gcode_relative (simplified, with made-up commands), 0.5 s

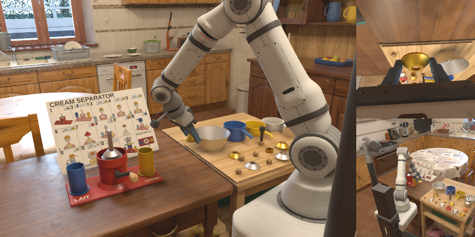R 496 37 160, -5 -51 -86, 99 -11 0, 57. Base. Camera -256 676 582, 75 -57 -33, -61 -79 -3

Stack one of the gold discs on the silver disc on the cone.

G91 G1 X53.1 Y102.3 Z37.0 A0.0 B0.0 C0.0 S49.6
